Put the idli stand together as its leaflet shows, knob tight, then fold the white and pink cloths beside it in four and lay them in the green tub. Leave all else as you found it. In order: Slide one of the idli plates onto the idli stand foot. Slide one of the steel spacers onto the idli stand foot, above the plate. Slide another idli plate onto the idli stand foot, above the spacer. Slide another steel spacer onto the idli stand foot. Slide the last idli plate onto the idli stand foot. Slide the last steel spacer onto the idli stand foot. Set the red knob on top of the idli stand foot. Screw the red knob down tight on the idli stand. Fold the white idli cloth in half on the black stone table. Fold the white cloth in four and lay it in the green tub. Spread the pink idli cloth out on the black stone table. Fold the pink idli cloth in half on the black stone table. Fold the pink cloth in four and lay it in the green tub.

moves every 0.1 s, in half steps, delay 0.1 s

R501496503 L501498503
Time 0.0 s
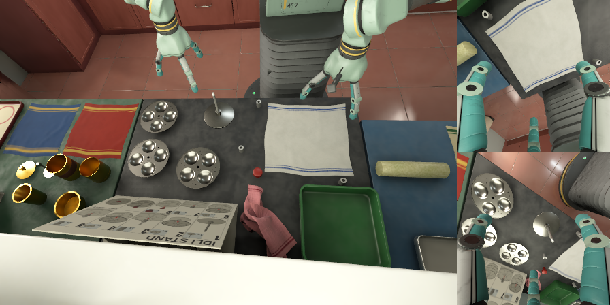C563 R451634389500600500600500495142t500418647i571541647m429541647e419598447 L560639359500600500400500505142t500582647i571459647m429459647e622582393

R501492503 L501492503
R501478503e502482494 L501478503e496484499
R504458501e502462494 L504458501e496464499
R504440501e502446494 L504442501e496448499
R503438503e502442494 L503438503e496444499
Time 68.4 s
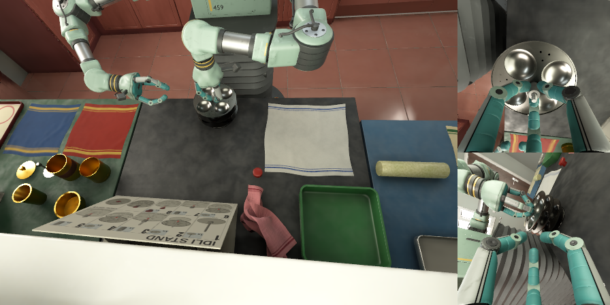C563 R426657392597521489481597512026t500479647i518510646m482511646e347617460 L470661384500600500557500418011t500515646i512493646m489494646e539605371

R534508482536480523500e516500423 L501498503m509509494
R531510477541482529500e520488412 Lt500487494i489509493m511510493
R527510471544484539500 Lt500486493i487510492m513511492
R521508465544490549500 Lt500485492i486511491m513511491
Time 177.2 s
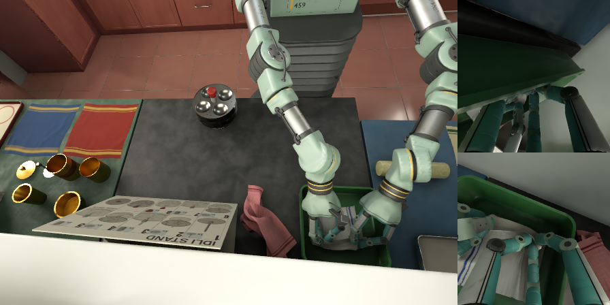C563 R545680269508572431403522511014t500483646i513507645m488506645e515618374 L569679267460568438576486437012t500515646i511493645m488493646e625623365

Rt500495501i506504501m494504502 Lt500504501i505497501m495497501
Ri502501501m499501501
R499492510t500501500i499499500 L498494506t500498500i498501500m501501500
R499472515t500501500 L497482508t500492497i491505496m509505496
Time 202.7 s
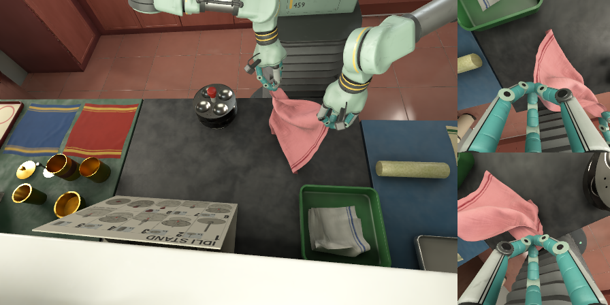C563 R520647380515597479464526590000t500494648i506502647m491504647e444575401 L557642341496600501402497480000t500507647i506499647m493493648e622568371

R504418508511444500500 L568428585520448505500
R506424508513446498500 L563430592520450505500
R507426509514446496500 L559432597520450505500e584468551
R512428508514446496500 L557432598518450504500e583472555
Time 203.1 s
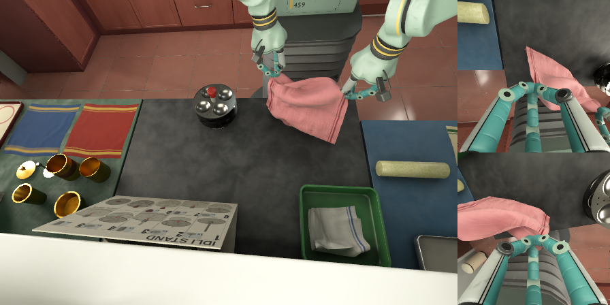C563 R521633381520597490437521575000t500494648i506502648m491504647e442569406 L569630355491599510413497451000t500506647i506499647m494493648e638561378

R516426508514444496500 L551434596518450504500e578476555
R520428509516446497500 L546438592518454504500e573484551
R520434509514450496500 L537450577516462503500
R516444508511458498500 L528462559512470502500
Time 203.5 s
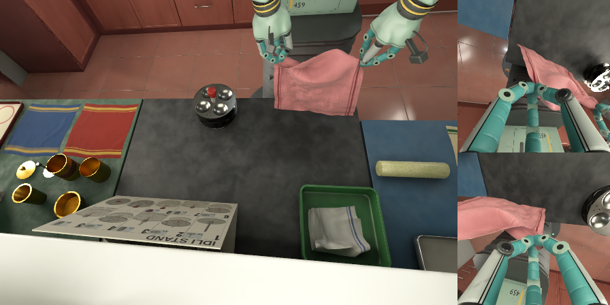C563 R523621383523597505417517553000t500494648i506502648m492504647e445565406 L577619371484597516431500427000t500506647i506498647m494493648e653557388

R511464506507472498500 L515476535t500480488i474513480m526518479
Lt500485492i480510487m520514486
R501494503 Lt500489494i485507491m515512490
L499498502
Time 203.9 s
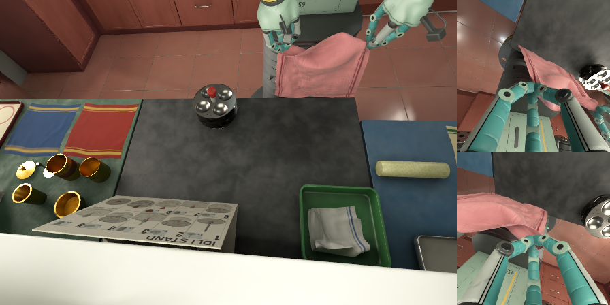C563 R525614384522596515408515537000t500494648i506502648m492504647e449562405 L581614379481596518441504419000t500507647i506498647m494493648e658556392

hold
hold
hold
hold
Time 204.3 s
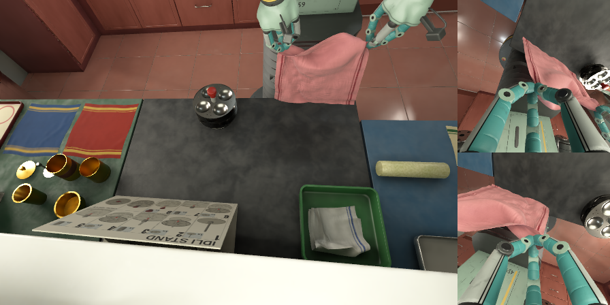C563 R525614384522596515408515537000t500494648i506502648m492504647e449562404 L581614379481596519441504419000t500507647i506498647m493493648e658556392

R499500504 L499498504
hold
hold
R499498502 L499498502
